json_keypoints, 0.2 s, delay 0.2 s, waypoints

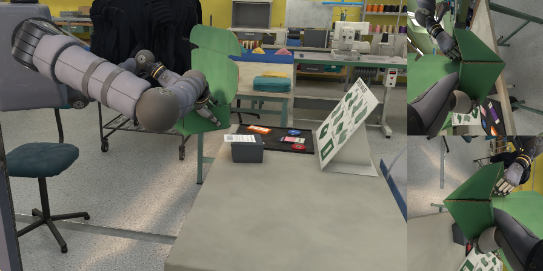R 579 -117 186, 67 -5 -74, -1 100 -7, 7, tips 13 32 125, 18 53 125, 4 54 125, -13 53 122, -29 51 109. L 572 128 194, 69 1 -72, -2 100 -1, 7, tips 13 -43 123, 21 -65 124, 4 -65 124, -12 -65 121, -27 -66 109. Base. Camera 29 -1239 591, 39 86 -34, 91 -41 2
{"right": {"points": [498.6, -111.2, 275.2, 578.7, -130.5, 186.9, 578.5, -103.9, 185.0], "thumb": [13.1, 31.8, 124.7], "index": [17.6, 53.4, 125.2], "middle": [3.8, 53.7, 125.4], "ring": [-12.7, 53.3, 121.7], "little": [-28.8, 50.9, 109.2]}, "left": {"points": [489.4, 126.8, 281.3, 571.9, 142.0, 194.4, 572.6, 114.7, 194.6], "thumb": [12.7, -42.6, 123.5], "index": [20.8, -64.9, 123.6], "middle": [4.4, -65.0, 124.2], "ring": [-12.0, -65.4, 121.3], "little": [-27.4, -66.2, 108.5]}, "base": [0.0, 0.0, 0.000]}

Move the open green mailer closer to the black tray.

{"right": {"points": [498.3, -110.4, 276.3, 577.9, -126.7, 187.4, 578.0, -106.8, 186.1], "thumb": [16.1, 66.8, 109.7], "index": [19.7, 36.4, 117.8], "middle": [4.4, 46.4, 121.8], "ring": [-11.5, 49.6, 120.0], "little": [-28.6, 49.1, 108.6]}, "left": {"points": [488.8, 124.5, 282.0, 571.8, 135.2, 195.4, 572.2, 115.0, 195.6], "thumb": [16.0, -70.6, 109.5], "index": [20.1, -58.1, 121.8], "middle": [4.7, -57.1, 121.3], "ring": [-12.6, -60.8, 119.7], "little": [-27.5, -65.9, 108.5]}, "base": [0.0, 0.0, 0.098]}
